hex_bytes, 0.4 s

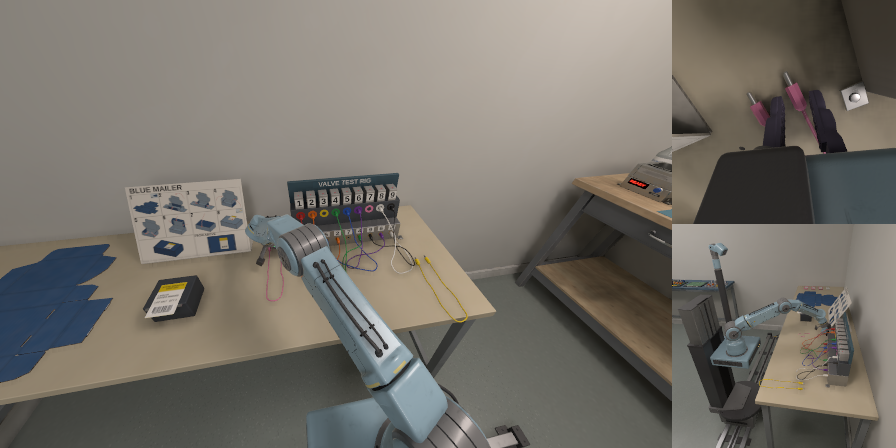R -254 654 696, 3 88 48, 100 1 -7, 26. Base. Camera 672, 0 61 79, 100 0 0

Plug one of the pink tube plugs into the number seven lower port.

7F1818815800800800A4E800800800
